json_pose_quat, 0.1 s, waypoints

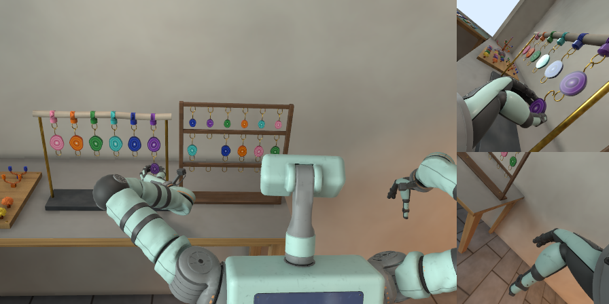R 386 -358 1024, 0 0 -100, 100 0 0, 81, tips 13 -10 103, 18 89 104, 3 90 105. L 691 363 962, 100 -1 0, -1 -100 0, 27, tips 13 -18 105, 17 -57 105, 3 -58 105. Base. Camera -585 250 1707, 88 -9 -47, -8 -100 6
{"right": {"position": [0.386, -0.358, 1.024], "rotation": [0.002, -0.707, -0.707, 0.000], "gripper": 0.081, "thumb": [0.013, -0.010, 0.103], "index": [0.018, 0.089, 0.104], "middle": [0.003, 0.090, 0.105]}, "left": {"position": [0.691, 0.363, 0.962], "rotation": [0.003, 0.707, -0.004, 0.708], "gripper": 0.027, "thumb": [0.013, -0.018, 0.105], "index": [0.017, -0.057, 0.105], "middle": [0.003, -0.058, 0.105]}, "base": [0.000, 0.000, 0.000]}

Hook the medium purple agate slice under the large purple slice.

{"right": {"rotation": [0.001, -0.707, -0.707, 0.000]}, "left": {"position": [0.695, 0.363, 0.962], "rotation": [0.002, 0.706, 0.000, 0.708], "gripper": 0.012, "thumb": [0.014, -0.032, 0.102], "index": [0.017, -0.048, 0.103], "middle": [0.003, -0.052, 0.103]}}
